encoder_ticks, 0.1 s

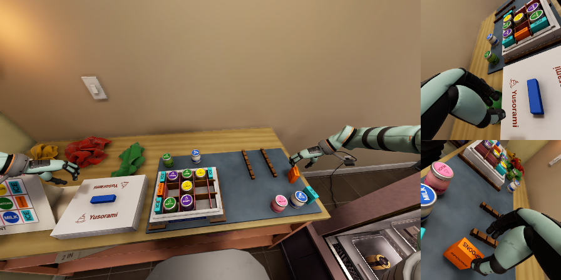R joints 82 80 -123 71 -27 63 50, 437 -455 125, 0 -1 -100, 28 96 -1, 46, tips 13 10 105, 18 68 105, 4 69 106. L joints 77 101 -101 93 161 -53 -64, 411 455 204, 0 0 -100, -58 81 0, 15, tips 13 -25 104, 18 -53 106, 3 -54 105. Torso joints 331. Base. Camera 101 -9 645, 72 -8 -69, -10 -99 1
2985,2962,645,2861,1746,2768,2616,46,13,10,105,18,68,105,4,69,106,2927,3194,897,3108,3885,1449,1321,15,13,-25,104,18,-53,106,3,-54,105,331,0,0,2048

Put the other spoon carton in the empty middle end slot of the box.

2964,2952,654,2849,1757,2765,2604,38,13,14,105,18,63,105,4,64,106,2927,3193,897,3108,3885,1449,1321,15,13,-25,104,18,-54,106,2,-54,105,331,0,0,2048
